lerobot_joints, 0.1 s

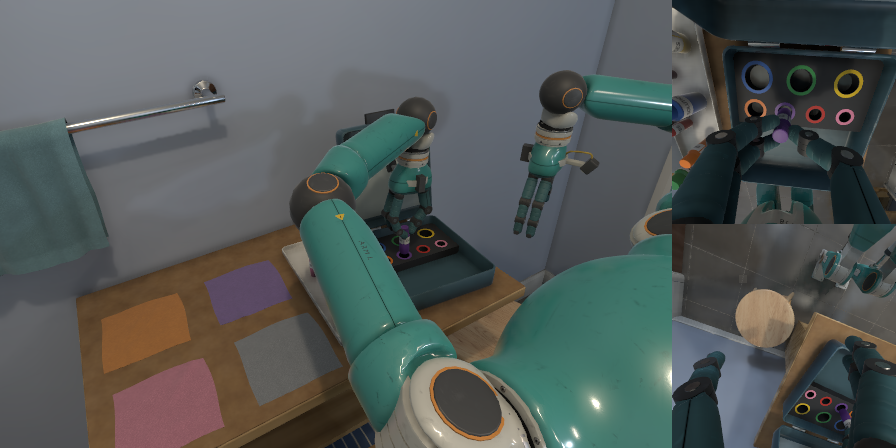R joints 103 106 -39 132 119 -100 -51, 364 -298 130, 0 1 -100, -34 94 1, 126, tips 0 -75 145, 12 74 146, -12 74 147. L joints 137 22 -75 65 -79 101 -27, 520 -99 90, -2 7 -100, -19 -98 -7, 6, tips 0 12 145, 12 -13 146, -12 -11 146. Torso joints 269. Camera -40 427 593, 71 -45 -54, -56 -83 -5
{"right_j1.pos": 103.2, "right_j2.pos": 105.9, "right_j3.pos": -39.1, "right_j4.pos": 131.7, "right_j5.pos": 119.5, "right_j6.pos": -100.5, "right_j7.pos": -50.9, "right_grip.pos": 100, "right_thumb_x.pos": 0.0, "right_thumb_y.pos": -75.3, "right_thumb_z.pos": 145.2, "right_index_x.pos": 11.5, "right_index_y.pos": 74.1, "right_index_z.pos": 146.4, "right_middle_x.pos": -11.5, "right_middle_y.pos": 74.2, "right_middle_z.pos": 146.5, "left_j1.pos": 137.3, "left_j2.pos": 22.0, "left_j3.pos": -75.5, "left_j4.pos": 65.3, "left_j5.pos": -79.2, "left_j6.pos": 100.6, "left_j7.pos": -27.0, "left_grip.pos": 5, "left_thumb_x.pos": 0.0, "left_thumb_y.pos": 11.9, "left_thumb_z.pos": 144.9, "left_index_x.pos": 11.5, "left_index_y.pos": -12.7, "left_index_z.pos": 146.5, "left_middle_x.pos": -11.5, "left_middle_y.pos": -10.5, "left_middle_z.pos": 146.1, "t1.pos": 269.3}

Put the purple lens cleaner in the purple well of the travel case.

{"right_j1.pos": 103.2, "right_j2.pos": 105.9, "right_j3.pos": -39.1, "right_j4.pos": 131.7, "right_j5.pos": 119.5, "right_j6.pos": -100.4, "right_j7.pos": -50.9, "right_grip.pos": 100, "right_thumb_x.pos": 0.0, "right_thumb_y.pos": -74.6, "right_thumb_z.pos": 145.7, "right_index_x.pos": 11.5, "right_index_y.pos": 73.8, "right_index_z.pos": 146.3, "right_middle_x.pos": -11.5, "right_middle_y.pos": 74.1, "right_middle_z.pos": 146.6, "left_j1.pos": 136.8, "left_j2.pos": 22.0, "left_j3.pos": -75.6, "left_j4.pos": 65.7, "left_j5.pos": -79.4, "left_j6.pos": 100.1, "left_j7.pos": -26.9, "left_grip.pos": 0, "left_thumb_x.pos": 0.0, "left_thumb_y.pos": 4.7, "left_thumb_z.pos": 142.0, "left_index_x.pos": 11.5, "left_index_y.pos": -5.3, "left_index_z.pos": 143.6, "left_middle_x.pos": -11.5, "left_middle_y.pos": -5.6, "left_middle_z.pos": 143.7, "t1.pos": 269.3}
